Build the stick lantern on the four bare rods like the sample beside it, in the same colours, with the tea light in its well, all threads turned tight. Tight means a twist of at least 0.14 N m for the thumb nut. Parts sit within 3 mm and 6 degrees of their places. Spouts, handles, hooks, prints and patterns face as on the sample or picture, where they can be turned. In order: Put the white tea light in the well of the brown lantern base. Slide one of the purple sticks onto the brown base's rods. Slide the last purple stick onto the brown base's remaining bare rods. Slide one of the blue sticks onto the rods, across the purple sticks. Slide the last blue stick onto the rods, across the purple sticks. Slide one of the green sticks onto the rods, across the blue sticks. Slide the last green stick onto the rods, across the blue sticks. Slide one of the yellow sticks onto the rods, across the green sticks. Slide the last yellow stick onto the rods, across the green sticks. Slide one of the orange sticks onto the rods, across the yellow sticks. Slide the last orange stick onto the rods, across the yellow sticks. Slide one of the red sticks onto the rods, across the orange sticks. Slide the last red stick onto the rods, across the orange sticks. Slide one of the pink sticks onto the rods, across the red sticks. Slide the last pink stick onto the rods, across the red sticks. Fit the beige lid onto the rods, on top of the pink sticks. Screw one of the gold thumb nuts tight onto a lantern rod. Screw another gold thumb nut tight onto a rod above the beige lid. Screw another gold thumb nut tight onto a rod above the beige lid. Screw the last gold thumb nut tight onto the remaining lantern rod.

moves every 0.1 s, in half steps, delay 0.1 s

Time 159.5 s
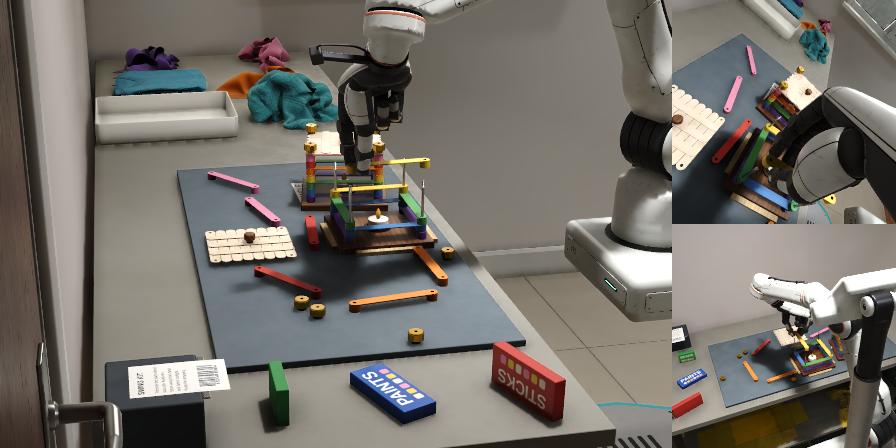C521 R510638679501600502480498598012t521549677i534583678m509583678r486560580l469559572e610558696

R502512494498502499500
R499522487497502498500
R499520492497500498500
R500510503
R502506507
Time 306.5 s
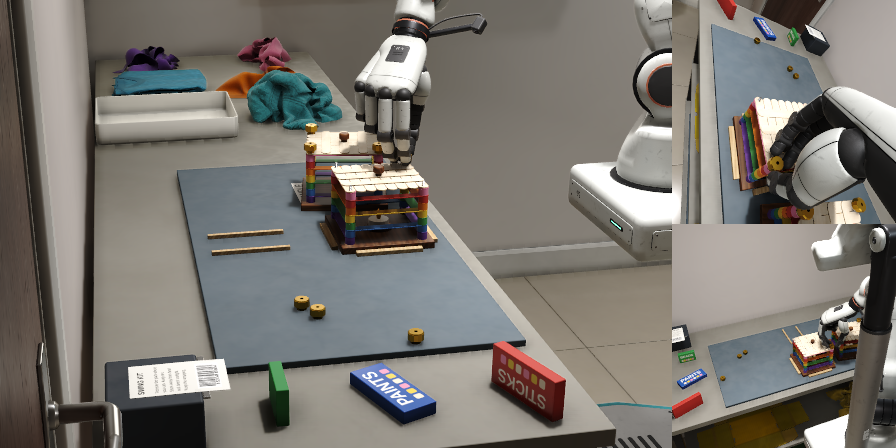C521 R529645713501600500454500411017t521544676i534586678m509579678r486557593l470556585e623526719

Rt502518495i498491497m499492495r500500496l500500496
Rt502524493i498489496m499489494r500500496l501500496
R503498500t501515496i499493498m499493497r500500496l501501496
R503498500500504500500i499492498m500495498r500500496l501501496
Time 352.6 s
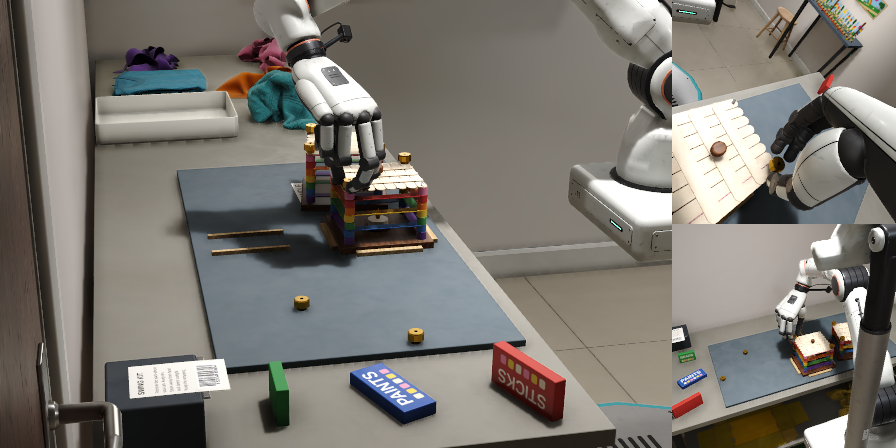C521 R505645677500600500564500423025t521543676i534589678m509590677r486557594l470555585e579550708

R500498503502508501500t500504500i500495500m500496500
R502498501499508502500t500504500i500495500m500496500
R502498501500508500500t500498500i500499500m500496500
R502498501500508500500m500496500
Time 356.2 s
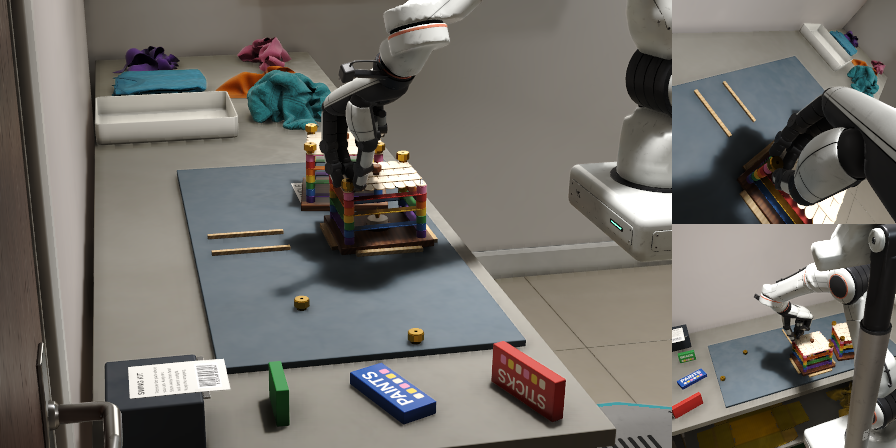C521 R506645677499600499452501588007t515551675i534583679m509575676r486561579l469559572e607532695

R500498500500606497500
R499500502500612497500
R499500502500614497500
R499500502500616497500
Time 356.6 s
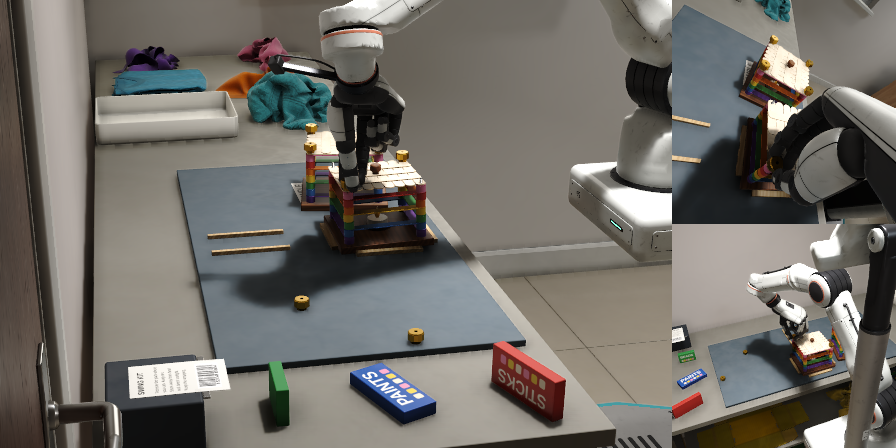C521 R506644676498600500529501596007t515551675i534583678m509575676r486561579l469559572e589545687

R498500503498616499500
R496502505498616499500
R498502506497612498500
R498500506496600499500
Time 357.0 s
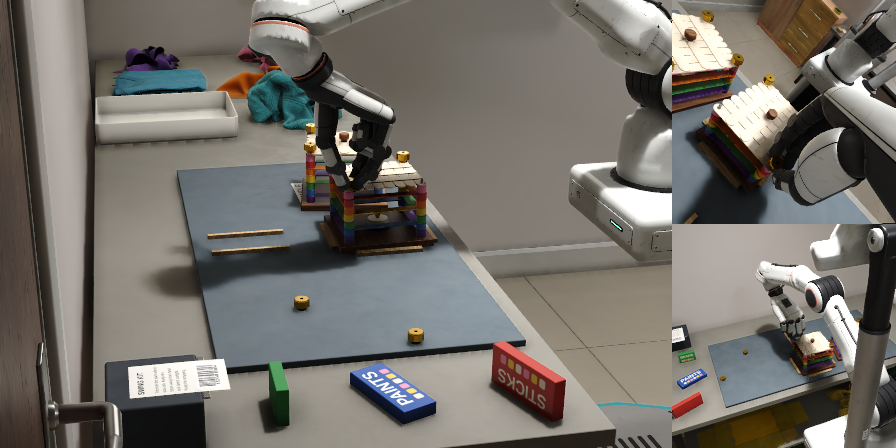C521 R506645676499600502592500539007t515551675i534583678m509575676r486561579l469559572e574560691

R500498507497590500500
R500498507497584500500
R500498507496568502500
R502498507496538502500t507512496m500497498
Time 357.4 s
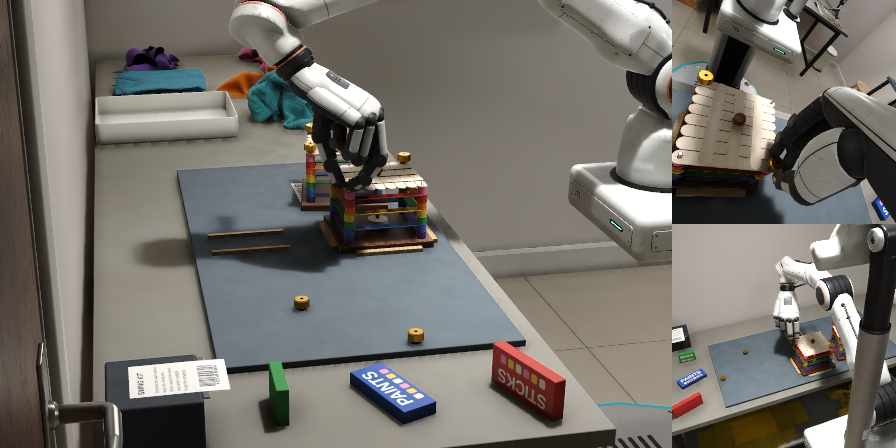C521 R505645676501600502596500472007t514551675i534583678m509576676r486561579l469559572e571560700

R502498507
hold
hold
R502500504500496500500t506512497i498491497m499498500
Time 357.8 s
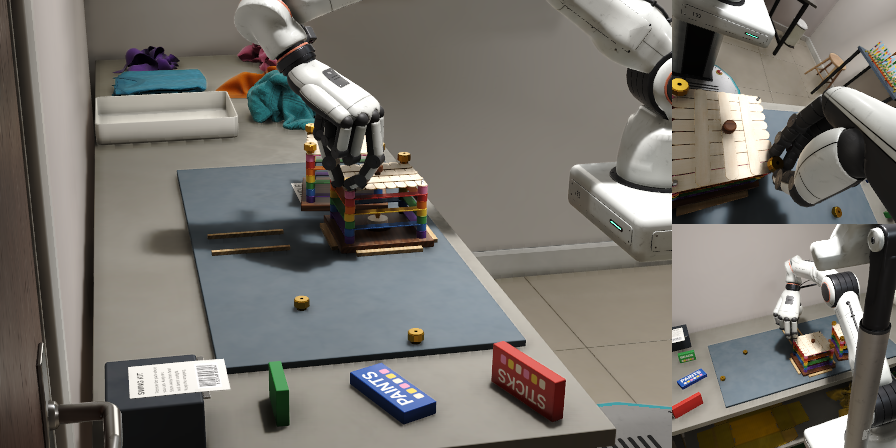C521 R505645676500600500590500456007t515551675i534583678m509575676r486561579l469559572e573557703

R502500504500492500500t503505499i499496499m500499500
R502500504500490500500t500499500i500501500m500501500
R502500504500490500500
R502500504502486501500t500498500i500502500m500502500
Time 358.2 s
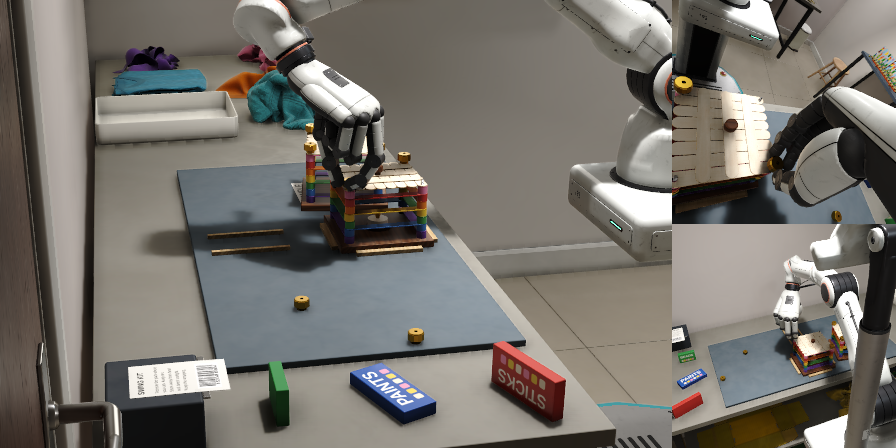C521 R505645676500600500592500460008t515550675i534584679m509575676r486561579l469559572e572558702

R502500504502478501500t500498500i500502500m500503500
R502500504500456500500t501496500i500504500m500505500
R502500504500432500500t503494501i500506499m501513501r500497504l501498505
R502500501502414501500t505495501m501514501r500495506l500498504
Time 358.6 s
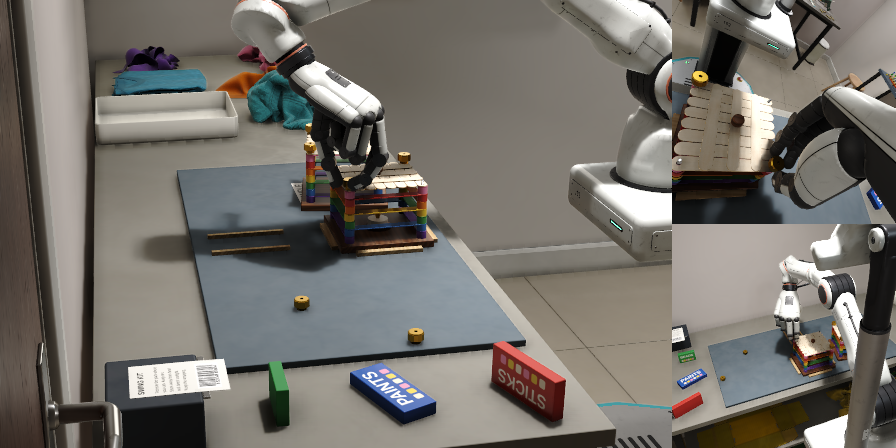C521 R505645677500600500598500479014t514547675i534586679m509579676r486561579l469559572e571560700

R503500500503406500500t505498501i500502500m500513502r500499507l501497508
R504498498503396500500m500504501r500499504l500499505
R503498500503388500500t502501500m500498501r500500503
R502498504504384501500i500499500m500496500r500500503l500500502
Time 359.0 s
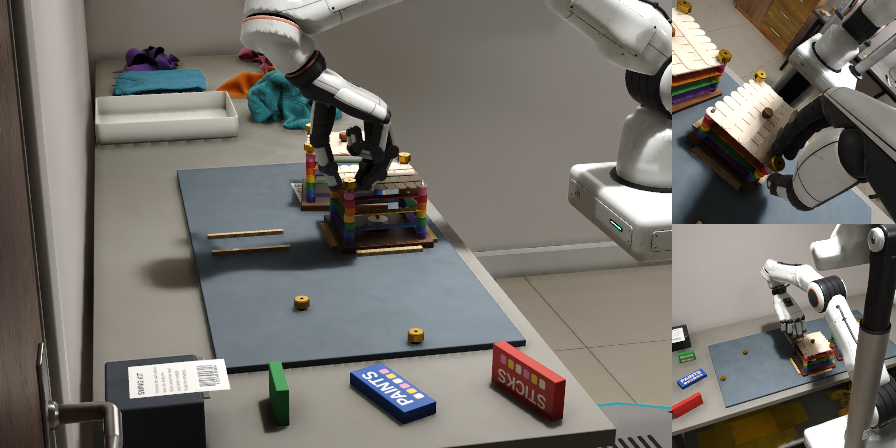C521 R505645676500600499589501546028t520543676i533590678m509594678r486558587l469556579e575558691

R503500502503384500500r500500503l501500502
R503498500502388501500r500500503l501500502
R502498501502390501500r500500503l501500503
R503498500502394501500i500501500r500500503
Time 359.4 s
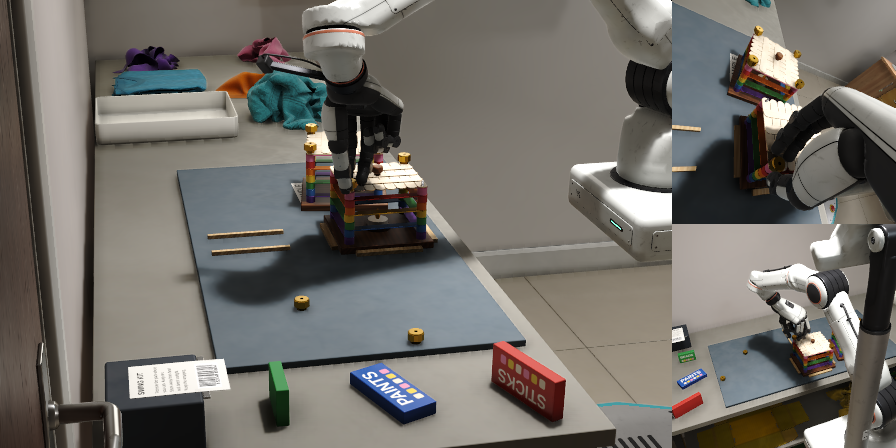C521 R505645677500600499523501597025t521543676i533589678m509590678r486558590l470556582e590545688

R504498501500396503500
R504498501499398502500i501501500r500499502
R504498501499400502500
R503498502499402502500
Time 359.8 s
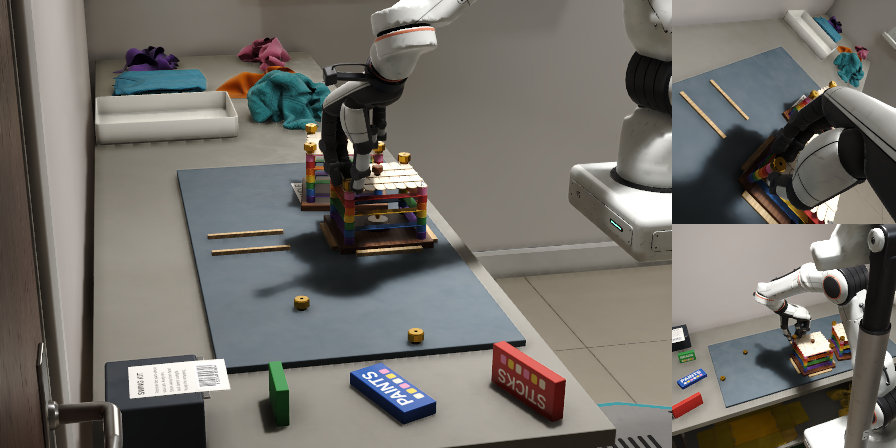C521 R505645676501600500447500585025t521543676i534590678m509590678r486557593l470556584e607532695

R505496504498402503500
R503496502498414503500i499500500
R503498502496430502500
R503498502497444500500
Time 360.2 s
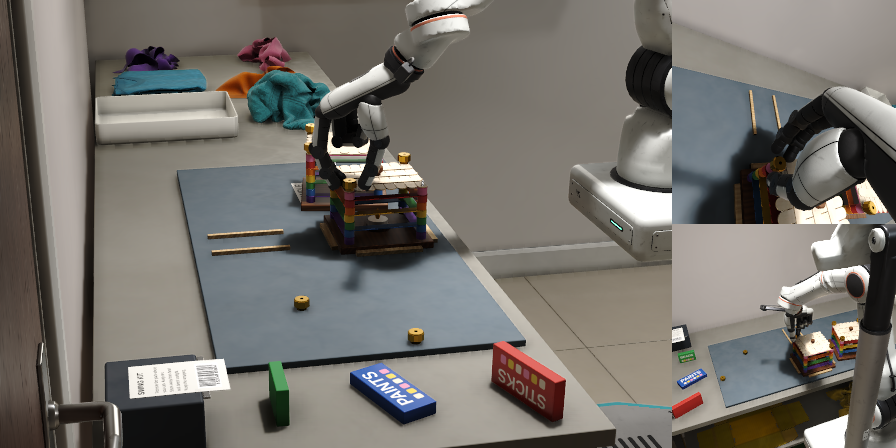C521 R506645677501600501405500530025t521543676i534590678m509589678r486557594l470556584e620527705

R502496504497454500500
R499494502496462502500
R499496502496470502500
R500498503499474502500
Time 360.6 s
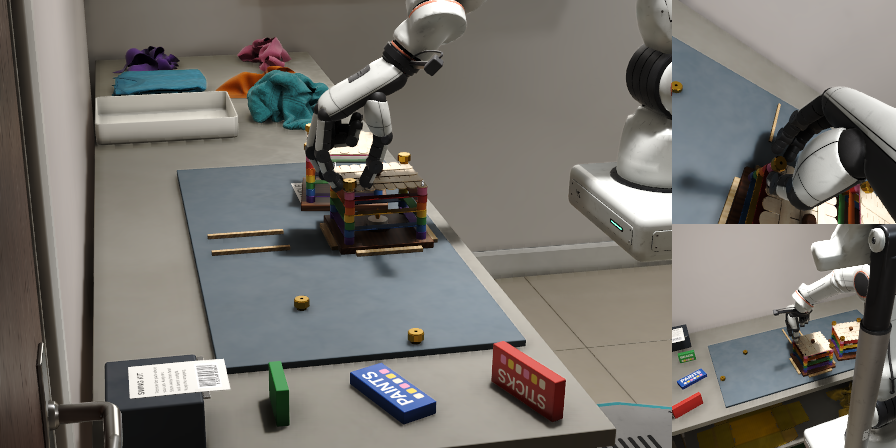C521 R506645677501600501400501493025t521543676i533590678m509590678r486557594l470556584e623526708

R500498503499476502500
R500498503497478500500
R500500503498478499500
R502500501500474500500
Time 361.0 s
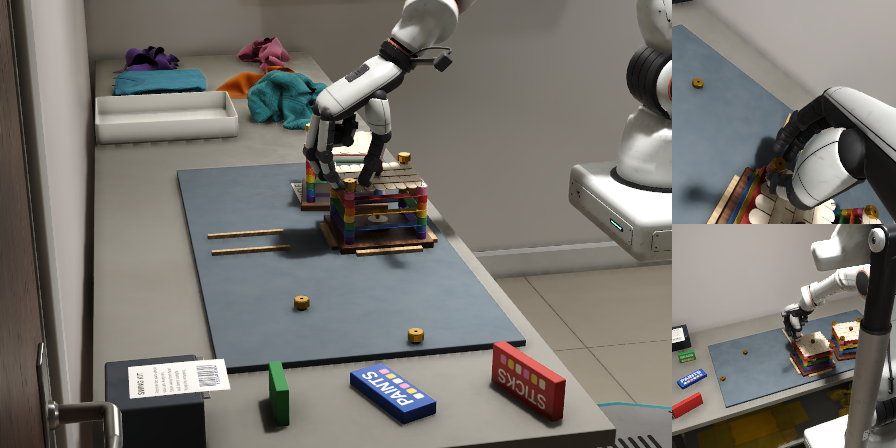C521 R506644677500600500403500475025t521543676i533590678m509590678r486557594l470556584e623526709

R502498501500472500500
R502496501498470499500
R500498500498464499500
R500498500499458502500
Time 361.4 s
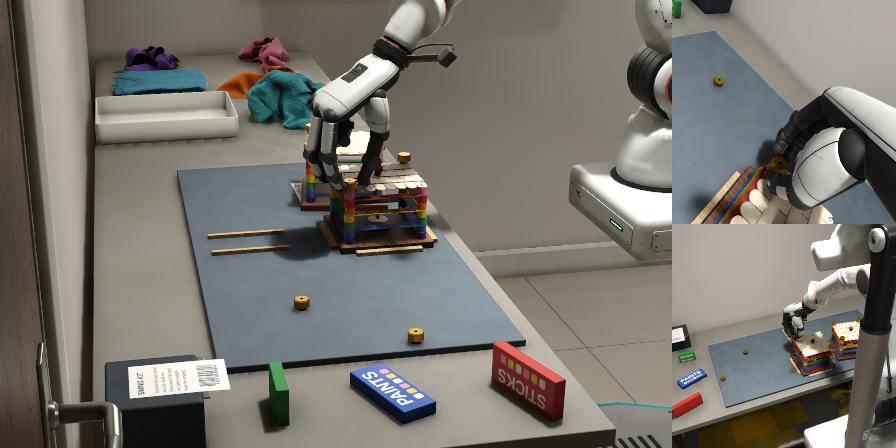C521 R506645677500600501410501456025t521543676i533590678m509590678r486557594l470556584e620526710

R500498503499452502500
R500498503498442499500
R502500501498430499500
R499500502498418499500
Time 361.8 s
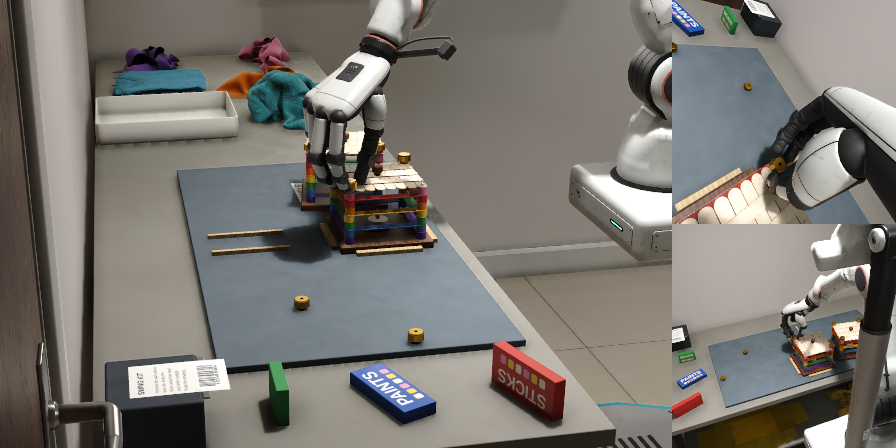C521 R506644677499600501432500427025t521543676i533590678m509590678r486557594l470556584e614528712

R500500503500408497500
R500500503500402497500
R500500503500398497500
R500500503501398496500
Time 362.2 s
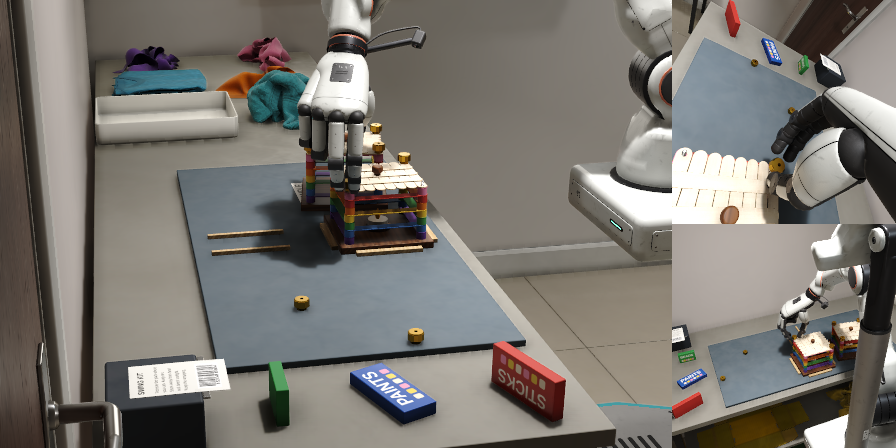C521 R505644677498600500492500400025t521543676i533590678m509590678r486557594l470556584e597535713

R502502501502402497500
R502502501502416497500
R503500502504454495500
R503500502504484495500
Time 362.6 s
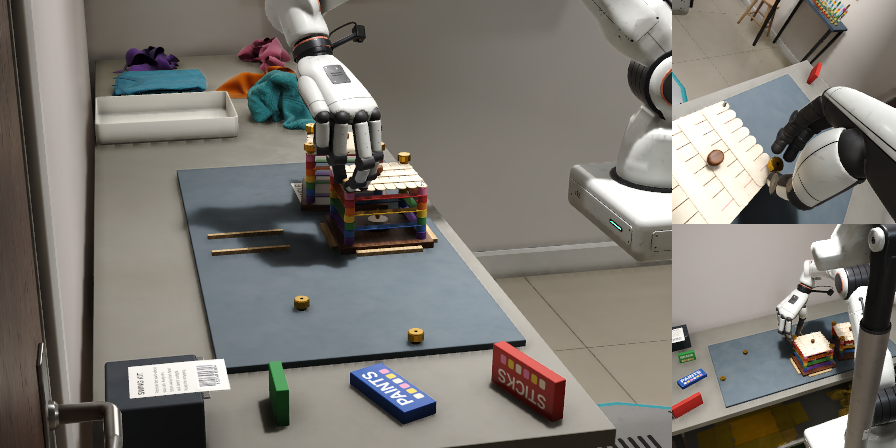C521 R505644677498600499559501419025t521543676i533590678m509590678r486557594l470556584e581547709

hold
hold
hold
R502500504500504500500i500499500m500499500
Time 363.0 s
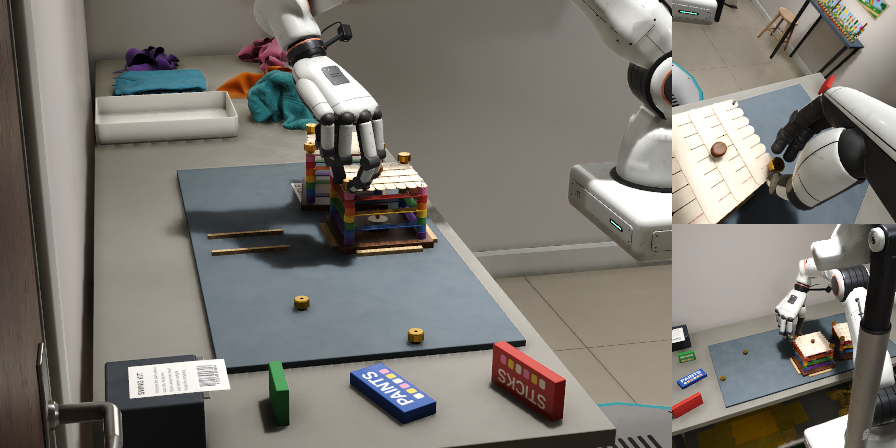C521 R505645677500600500565500424025t521543676i533590678m509590678r486557594l470556584e579550708

R502500507500508500500t501503500i500495500m500496500
R502498507500510500500
R503498502500508500500t500503500i500495500m500495500
R503498502500506500500t501504500i500495500m500495500
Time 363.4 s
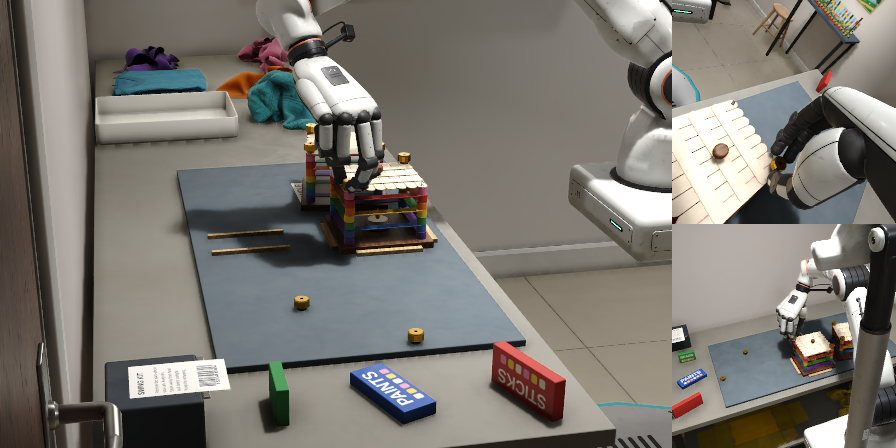C521 R505645678500600500561500421020t520545676i533586678m509587678r486557594l470556584e579549709

R502498501500508500500i500495500m500501500
R502498501500512500500t500503501i500495500m500501500
R502498501500520500500t500501500i500498499m500497499
R502498501500546500500t501507498i499496498m500494498r500501497l500500498
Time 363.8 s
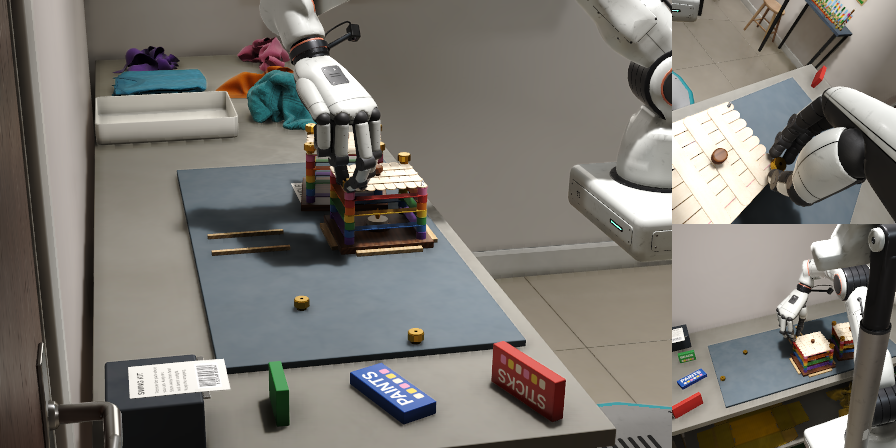C521 R505645678500600500556500417015t521548677i534582679m509586678r486557594l470556584e581548710

R503500502499574502500t502512496i499494497m499492497r500500496l501500496
R503498502499588502500t502515495i498492497m499493497r500500496
R503498502499586502500t502515495i498491497m499492497r500500496l501501496
R503498502499556504500r499500496l501501496
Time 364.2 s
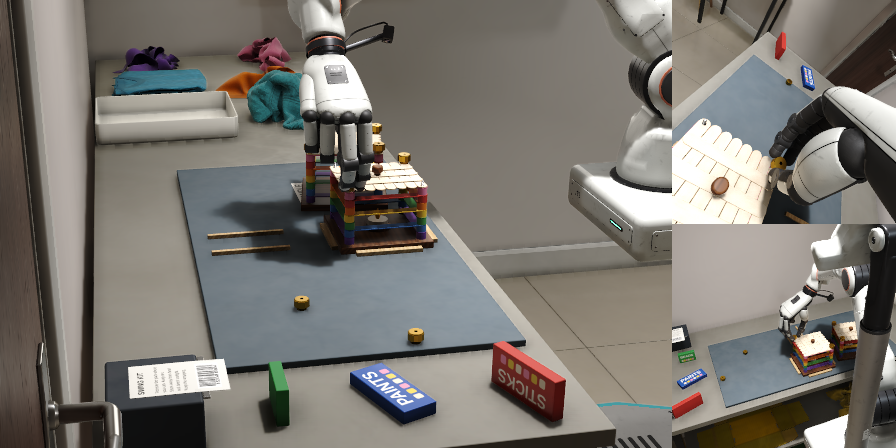C521 R506645677501600501511501401012t521549676i534582678m509583677r486557590l470556581e591539712

R503498502499522504500t502515495r499500496
R502498501m500492497r500501496l500501497
Rt502512497i499492498m500493498r500501496l500501497
R502498501500504500500t501509497i499493498m500495498r500501496l500501497
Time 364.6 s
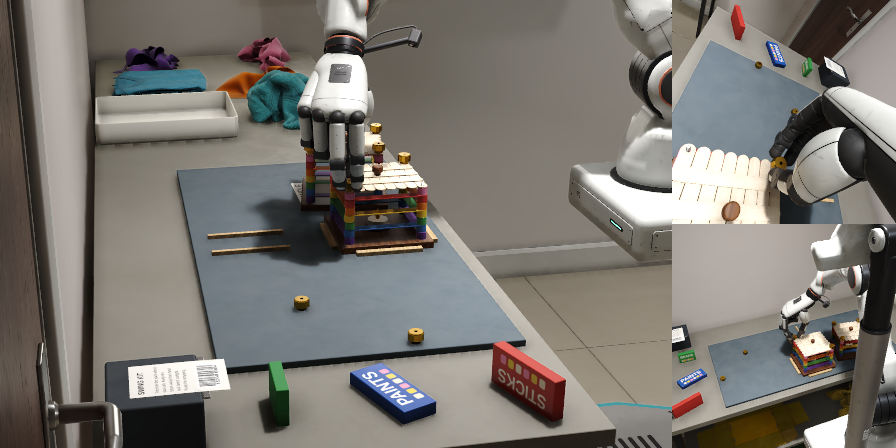C521 R506645678501600500486500401011t521550676i534582678m508583677r486557586l470557577e598535713

R502498501500538500500r500501496l500501497
R502498501502572501500t501510497
R504498501500584503500t501512496m500495498r499502498l500501498
R502498501500578503500t501514496i498492497m500494498l500501499
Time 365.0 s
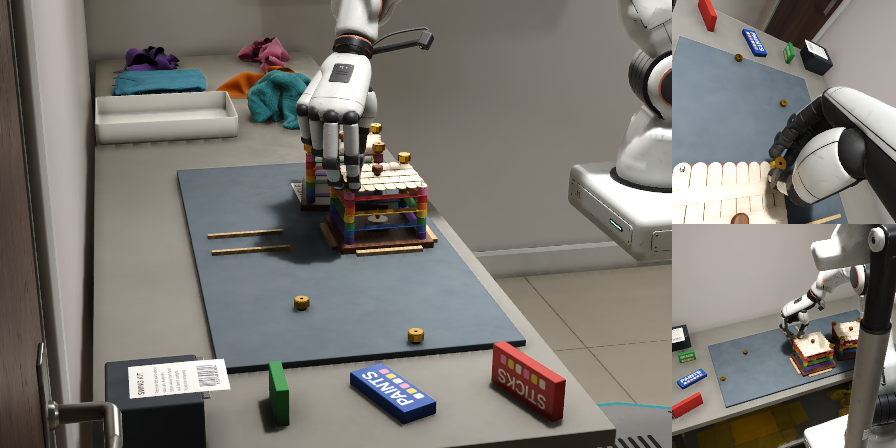C521 R506645677501600500460501408012t521549676i534582678m509583677r486558581l469559573e605531713

R502498501500568503500t501516495i498491497m500493497r499502499
R502498501502558501500r500502499
R502498501502548501500
R502498501503540502500
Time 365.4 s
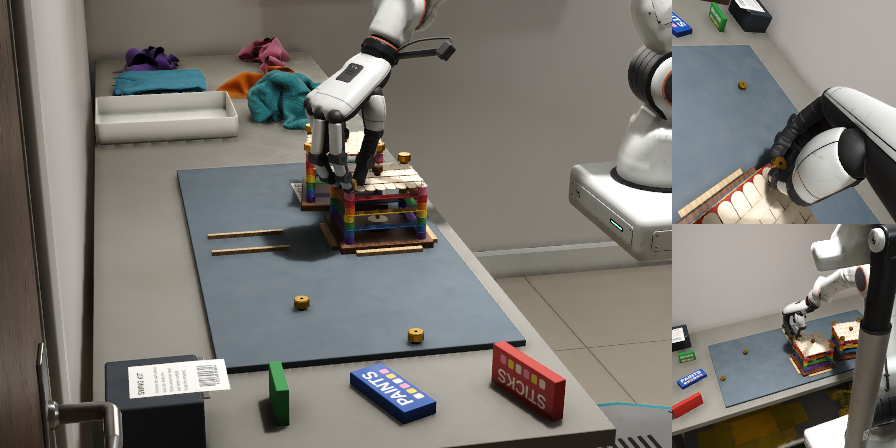C521 R506645677501600499419501441011t522550676i534581678m509583677r486560580l469560572e617527711

R502498501503534502500
R502498501502528501500
R502498501500526500500
R502498501500524500500
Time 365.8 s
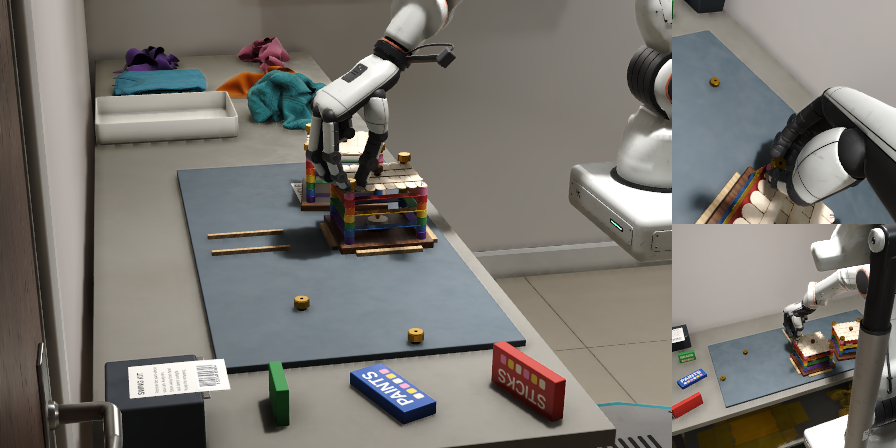C521 R506645677500600500407500464011t521549676i534581678m509583677r486561579l469560572e621526710

R502498501500522500500
R502498501502522501500
R502498501502524501500
R502498501500526500500
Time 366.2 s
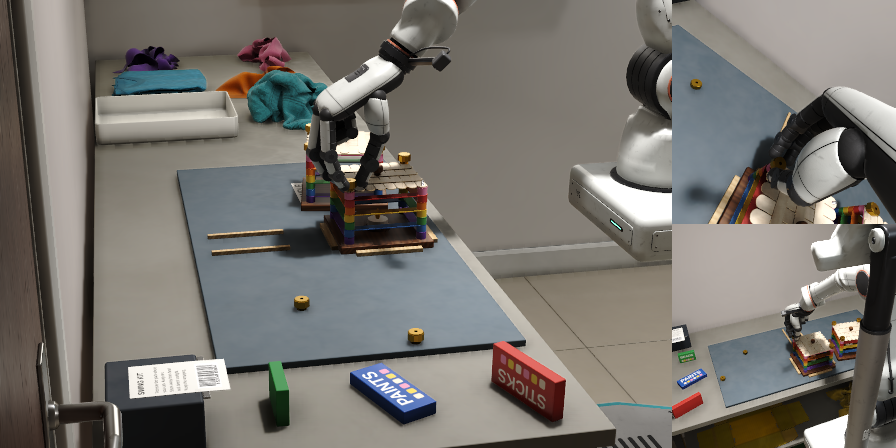C521 R506645677500600500402500481011t521549676i534581678m509583677r486561579l469560572e623526709

R500498503500530500500
R502498501501534498500
R502498501501542498500
R500498500502550501500
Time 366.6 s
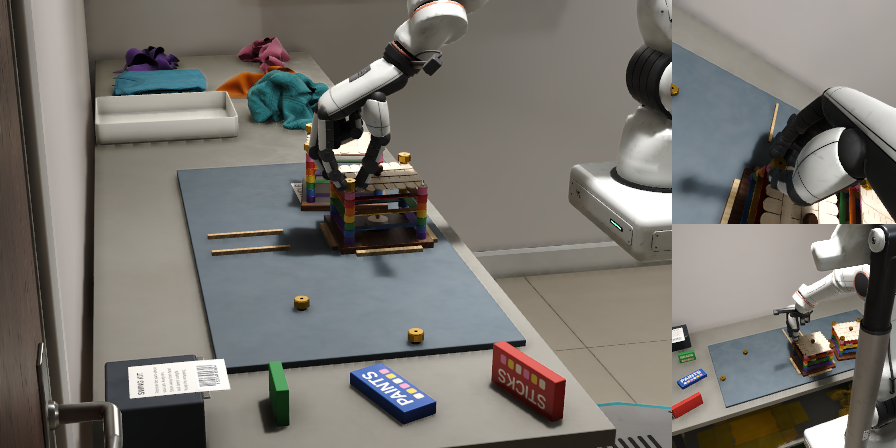C521 R506645677500600499400500503011t521549676i534581678m509583677r486561579l469560572e623526708

R499498502502568501500
R499498502502584501500
R499498502501592498500
R499500502501596498500
